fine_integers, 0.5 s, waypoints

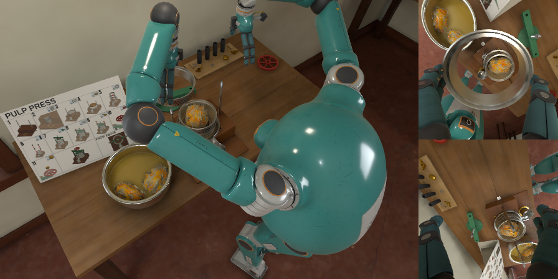R 442 -238 346, 0 1 -100, -84 54 0, 126, tips 0 -88 137, 12 87 139, -12 87 139. L 488 85 386, 1 1 -100, 53 -85 -1, 126, tips 0 80 142, 12 -80 142, -12 -81 142. Base. Camera -33 570 1104, 34 -45 -83, -78 -62 2
44162,-23783,34564,-14989,27552,82,12610,0,-8777,13710,1151,8732,13851,-1152,8703,13851,48833,8509,38622,-30087,-8625,-146,12610,0,8041,14230,1151,-8022,14243,-1152,-8114,14202,0,0,0

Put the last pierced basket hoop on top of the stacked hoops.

44143,-23781,34452,-14994,27562,98,12610,0,-8734,13673,1151,8765,13868,-1151,8695,13860,46071,-514,31137,-29235,-11397,-62,12610,0,5883,14963,1151,-6308,14829,-1151,-6185,14880,-11,-17,0
